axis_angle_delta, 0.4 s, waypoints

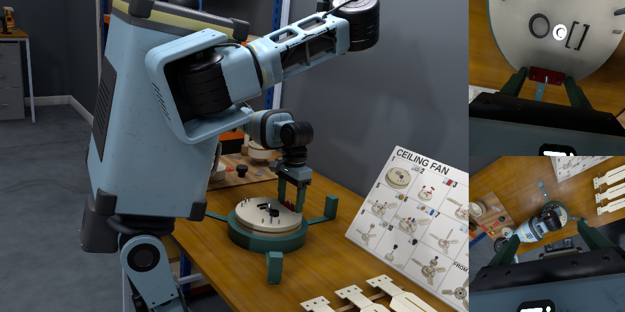R 432 14 531, 0 0 -100, 0 -100 0, 110. L 362 4 85, 2 0 -100, -18 98 0, 73. Base. Camera -259 -1112 668, 34 88 -34, 94 -34 6

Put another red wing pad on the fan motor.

left position: -0.1 0.4 2.7; gripper: 7.0
base: 0.0 0.0 0.0
